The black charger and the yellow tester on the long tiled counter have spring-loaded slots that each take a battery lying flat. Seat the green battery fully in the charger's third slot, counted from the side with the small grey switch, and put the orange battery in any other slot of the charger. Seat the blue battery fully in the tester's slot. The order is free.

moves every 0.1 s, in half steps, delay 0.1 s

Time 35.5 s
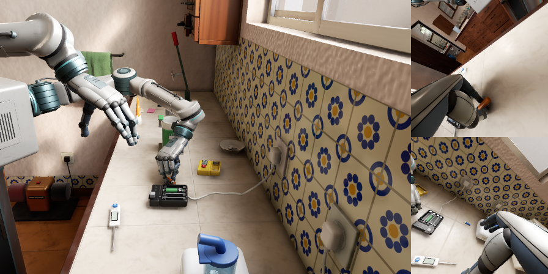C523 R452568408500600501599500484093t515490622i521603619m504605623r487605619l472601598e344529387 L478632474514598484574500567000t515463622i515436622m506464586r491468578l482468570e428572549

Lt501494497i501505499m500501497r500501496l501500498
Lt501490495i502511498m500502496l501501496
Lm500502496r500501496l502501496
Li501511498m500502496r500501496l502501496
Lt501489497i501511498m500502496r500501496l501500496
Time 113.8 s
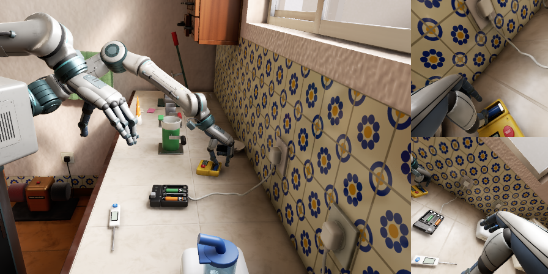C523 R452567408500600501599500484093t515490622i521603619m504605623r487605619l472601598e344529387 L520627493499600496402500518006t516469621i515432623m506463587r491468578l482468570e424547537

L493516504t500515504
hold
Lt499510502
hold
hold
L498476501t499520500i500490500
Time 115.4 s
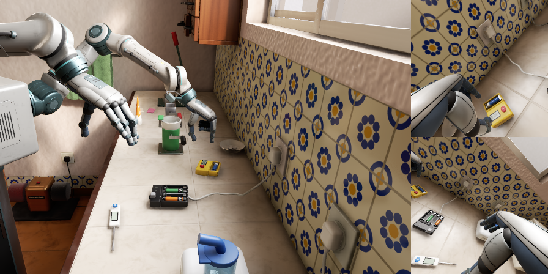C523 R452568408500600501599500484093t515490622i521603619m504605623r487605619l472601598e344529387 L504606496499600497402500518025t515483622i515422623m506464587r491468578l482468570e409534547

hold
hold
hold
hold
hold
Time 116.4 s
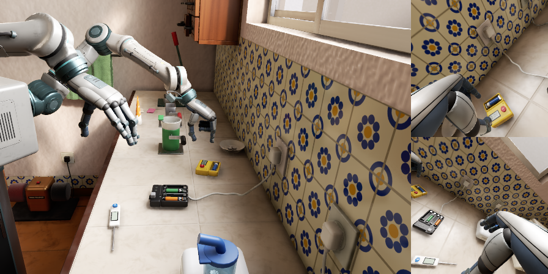C523 R452568408500600501599500484093t515490622i521603619m504605623r487605619l472601598e344529387 L504606496499600497402500518025t515483622i515422623m506464587r491468578l482468570e409534547

done
